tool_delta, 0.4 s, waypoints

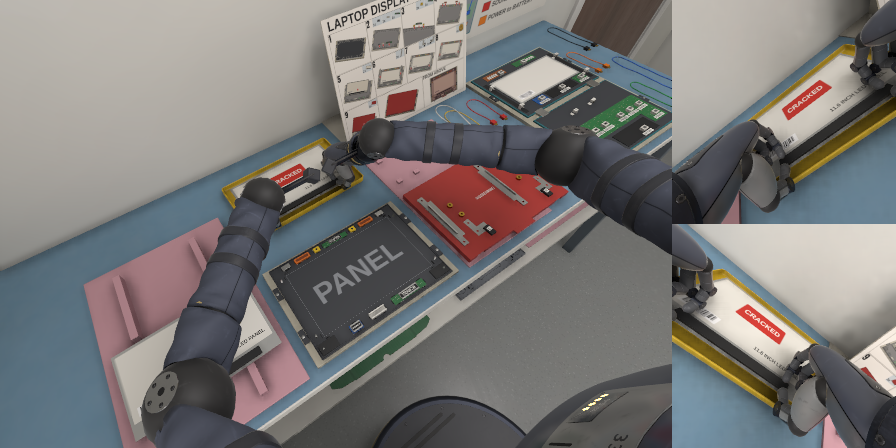R -30 640 576, -5 100 -2, -61 -1 79, 2, tips 18 35 107, 19 59 109, 6 45 63, -10 42 56, -22 42 51. L -178 640 473, 4 100 3, 52 0 -85, 2, tips 18 -35 106, 18 -59 108, 7 -45 63, -10 -42 56, -22 -42 51. Base. Camera 634, -4 82 58, 100 5 0

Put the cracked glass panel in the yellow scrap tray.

R500500498500500501503t500497500i500503500m500500500r500499500l500500500 L500500498500500500503t500503500i499497500m500500501r500501500l501501500 B500500500
